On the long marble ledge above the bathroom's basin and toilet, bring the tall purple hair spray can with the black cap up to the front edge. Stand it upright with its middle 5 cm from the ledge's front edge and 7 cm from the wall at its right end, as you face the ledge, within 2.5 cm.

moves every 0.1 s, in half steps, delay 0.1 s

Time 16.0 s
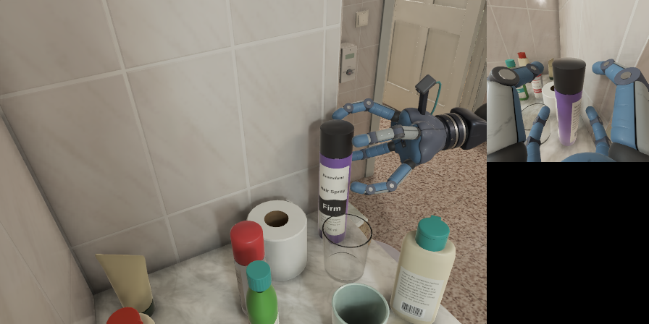C533 R541579378401505488495570572104t500440647i560500647m500560646r440500646e666600390

R550500505
R540500505
R530500503
R518498502
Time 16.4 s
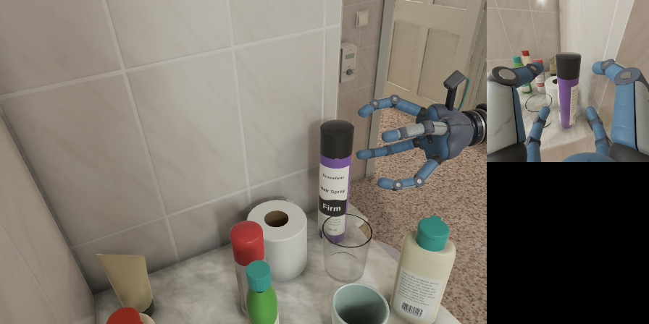C533 R552579379401505488495570572104t500440647i560500647m500560646r440500646e677599390

hold
R500500500
hold
hold
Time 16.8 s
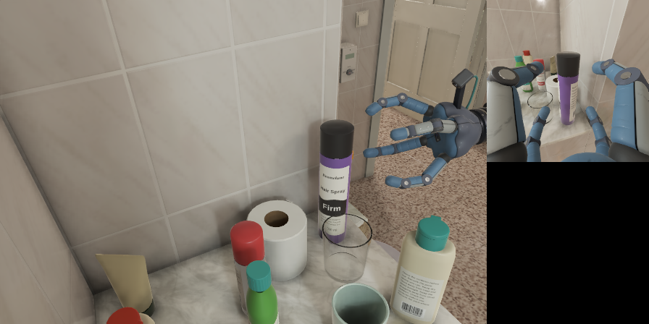C533 R554579379401505488495570571104t500440647i560500647m500560646r440500646e679598390

hold
hold
hold
hold
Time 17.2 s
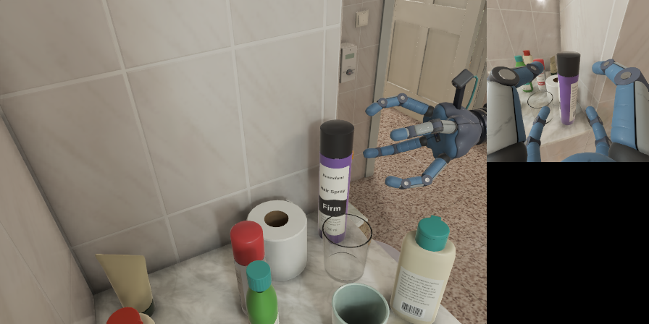C533 R554579379401505488495570572104t500440647i560500647m500560646r440500646e680598390

hold
hold
hold
hold
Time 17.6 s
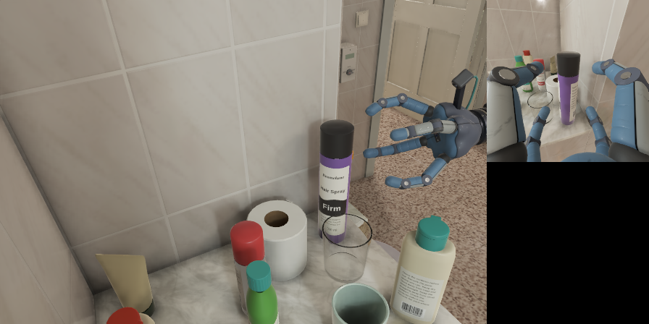C533 R554579379401505488495570572104t500440647i560500647m500560646r440500646e680598390

done
